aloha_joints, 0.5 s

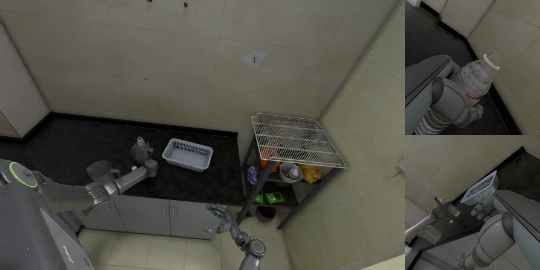R joints 25 -1 53 84 -78 -19, 560 36 143, -55 81 -21, 83 56 0, 94, tips 18 0 148, 25 112 149, 5 112 149, -15 113 145, -32 110 129. L joints 15 19 61 118 70 0, 617 662 121, 74 61 -28, 64 -77 0, 15, tips 18 -30 147, 25 -65 148, 5 -60 147, -15 -65 144, -33 -85 130. Torso joints 887. Camera 199 -145 1038, 58 45 -68, 68 -72 10
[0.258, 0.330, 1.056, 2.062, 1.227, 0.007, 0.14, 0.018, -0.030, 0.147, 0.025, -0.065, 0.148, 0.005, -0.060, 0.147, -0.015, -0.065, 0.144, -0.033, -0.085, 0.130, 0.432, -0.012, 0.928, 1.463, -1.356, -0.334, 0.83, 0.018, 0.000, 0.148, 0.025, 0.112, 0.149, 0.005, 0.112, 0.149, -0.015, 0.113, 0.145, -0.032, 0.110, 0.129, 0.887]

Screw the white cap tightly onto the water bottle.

[0.245, 0.336, 1.113, 2.082, 1.244, -0.035, 0.00, 0.019, -0.042, 0.145, 0.025, -0.059, 0.146, 0.005, -0.060, 0.147, -0.014, -0.060, 0.142, -0.033, -0.084, 0.130, 0.431, -0.012, 0.931, 1.463, -1.357, -0.334, 0.83, 0.018, -0.001, 0.148, 0.025, 0.113, 0.150, 0.005, 0.112, 0.149, -0.015, 0.112, 0.145, -0.033, 0.114, 0.127, 0.887]
